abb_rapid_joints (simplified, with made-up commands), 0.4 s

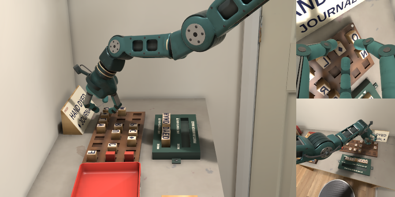R joints 54 41 40 19 -46 100, 414 -518 64, -13 -49 -86, -98 -8 19, 35, tips 0 -26 152, 22 13 152, -22 13 153. Torso joints 750. Camera 713 736 601, -31 -87 -37, -94 35 -3
MoveAbsJ [54.2,41.4,39.7,19.0,-46.5,99.6], v10, fine, tool0;
g_MoveTo 34.5;
Set_thumb [0.0,-25.8,152.2];
Set_index [22.2,12.8,152.3];
Set_middle [-21.8,12.6,152.6];
Set_torso [750.0];

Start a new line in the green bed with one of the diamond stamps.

MoveAbsJ [54.1,41.5,38.4,19.4,-45.4,99.0], v20, fine, tool0;
g_MoveTo 34.7;
Set_thumb [0.0,-25.2,152.1];
Set_index [22.2,13.2,152.3];
Set_middle [-21.2,12.1,152.5];
